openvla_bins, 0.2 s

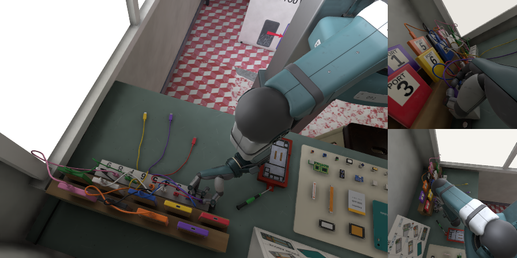R 18 221 722, -36 92 -18, -93 -35 9, 0, tips 19 35 106, 19 57 106, 7 42 71. Base. Camera 1599, 7 -45 -89

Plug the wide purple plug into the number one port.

128 128 127 128 128 128 21 127 127 128 128 130 128 128 128 129 128 128 128
